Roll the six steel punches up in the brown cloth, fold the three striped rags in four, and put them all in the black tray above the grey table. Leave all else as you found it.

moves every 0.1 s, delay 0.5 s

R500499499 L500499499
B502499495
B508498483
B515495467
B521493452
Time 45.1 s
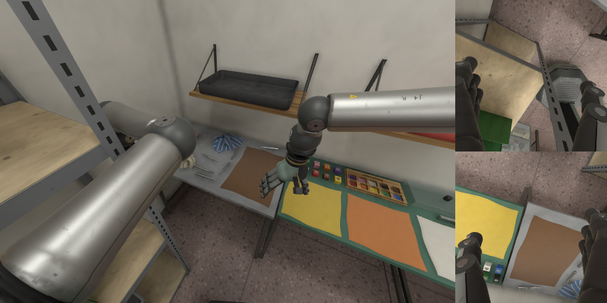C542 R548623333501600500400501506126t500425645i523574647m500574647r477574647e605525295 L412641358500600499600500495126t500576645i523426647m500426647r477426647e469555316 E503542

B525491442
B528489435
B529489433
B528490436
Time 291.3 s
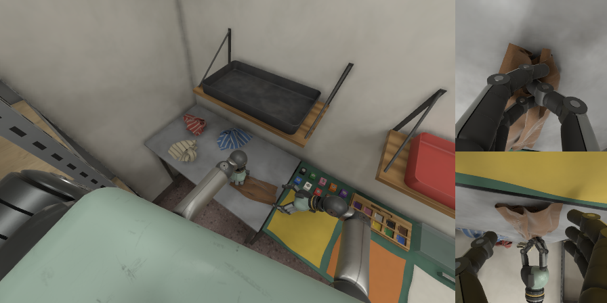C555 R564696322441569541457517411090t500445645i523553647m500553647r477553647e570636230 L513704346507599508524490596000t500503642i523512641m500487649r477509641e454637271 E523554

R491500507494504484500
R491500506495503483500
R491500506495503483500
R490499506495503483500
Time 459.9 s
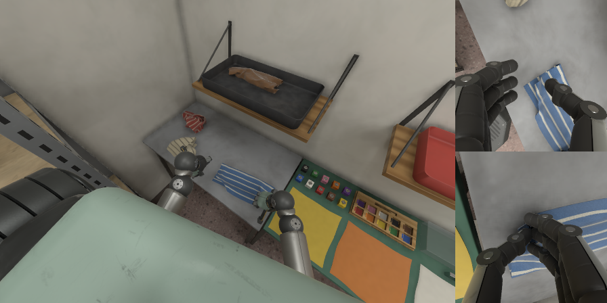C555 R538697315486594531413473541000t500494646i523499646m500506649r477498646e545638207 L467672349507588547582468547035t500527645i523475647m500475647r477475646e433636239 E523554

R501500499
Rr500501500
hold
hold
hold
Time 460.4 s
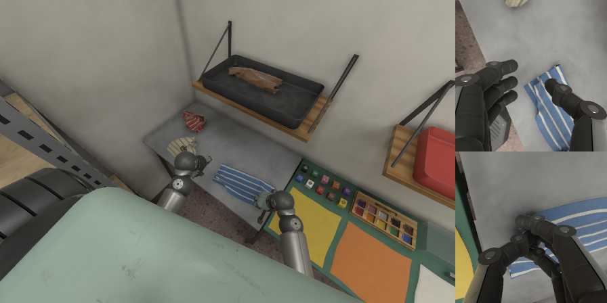C555 R538697315486594531413473541000t500498644i523490642m500509650r477490642e545638207 L467672349507588547582468547035t500527645i523475647m500475647r477475646e433636239 E523554

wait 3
R500496500t500515491i500502500m500482492r500502501
R500494500t500501497i500514504m500496497r500513504
R500493499t500487500i500529505m500509497r500526505
R500493499t500475501i500533504m500514498r500529504
R500492499i500524502m500512499
R500492499t500481501i500516500m500513499r500517500
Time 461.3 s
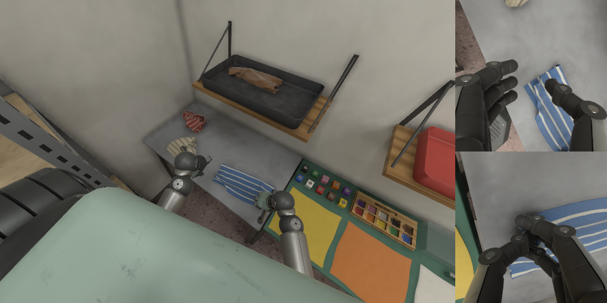C555 R538697315486594531413473541000t500498644i523490642m500509650r477491642e545638207 L467672349507588547582468547035t500527645i523475647m500475647r477475646e433636239 E523554

R500492499499498499500m500508499r500510500
R501492499498497498500i500504500
R501491500497496496500m500503500
R501490499497495495500
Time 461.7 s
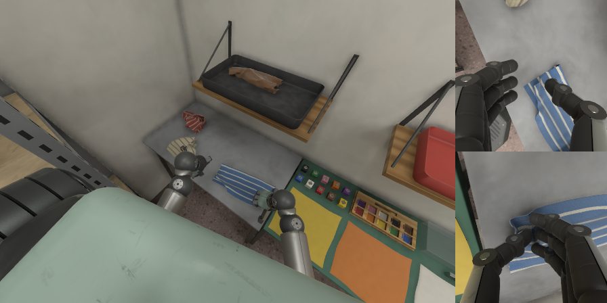C555 R538694315486594531413473541015t500485644i523517646m500518647r477515646e544638207 L467672349507588547582468547035t500527645i523475647m500475647r477475646e433636239 E523554

R501489499497494495500r500501500
R501489499496494495500
R501489499496494495500
R501490499497494495500
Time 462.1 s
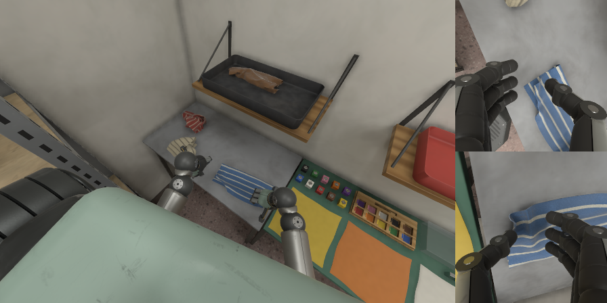C555 R538691315487595529411476539038t500471645i523528646m500527646r477527646e546638209 L467672349507588547582468547035t500527645i523475647m500475647r477475646e433636239 E523554

R501494499498496497500
hold
hold
R501504497499503500500t500502500i500498500m500499500r500499500
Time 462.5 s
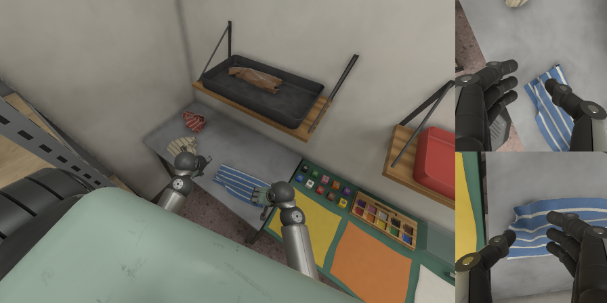C555 R538687315493597523406485532039t500471645i523528647m500528646r477528646e550639212 L467672349507588547582468547035t500527645i523475647m500475647r477475646e433636239 E523554

R502508496497505500500t500505500i500495500m500495500r500495500
R502510496497506500500m500492500r500492500
R502510496497506500500t500505500i500495500m500496500r500495500
R503510495497506500500t500505500i500495500m500495500r500495500
